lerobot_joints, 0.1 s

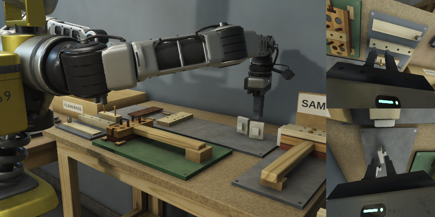R joints 98 30 -108 45 104 -86 -89, 599 -311 948, 0 0 -100, -98 -21 0, 25. L joints 115 45 -110 125 -76 79 -104, 346 149 970, 0 -1 -100, 0 100 -1, 26. Torso joints 387. Base. Camera -303 -725 1220, 72 65 -26, 67 -75 -1
{"right_j1.pos": 98.4, "right_j2.pos": 30.5, "right_j3.pos": -107.6, "right_j4.pos": 45.3, "right_j5.pos": 104.4, "right_j6.pos": -85.7, "right_j7.pos": -89.3, "right_grip.pos": 22, "left_j1.pos": 114.8, "left_j2.pos": 45.1, "left_j3.pos": -109.5, "left_j4.pos": 124.7, "left_j5.pos": -76.3, "left_j6.pos": 78.8, "left_j7.pos": -104.5, "left_grip.pos": 23, "t1.pos": 386.6, "forward.pos": 0.0, "left.pos": 0.0, "turn_left.pos": 0.0}

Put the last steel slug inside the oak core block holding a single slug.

{"right_j1.pos": 98.5, "right_j2.pos": 30.5, "right_j3.pos": -107.6, "right_j4.pos": 45.4, "right_j5.pos": 104.4, "right_j6.pos": -85.7, "right_j7.pos": -89.2, "right_grip.pos": 22, "left_j1.pos": 116.8, "left_j2.pos": 56.4, "left_j3.pos": -112.5, "left_j4.pos": 130.7, "left_j5.pos": -78.5, "left_j6.pos": 80.8, "left_j7.pos": -109.4, "left_grip.pos": 23, "t1.pos": 386.5, "forward.pos": -0.1, "left.pos": 0.0, "turn_left.pos": 0.0}
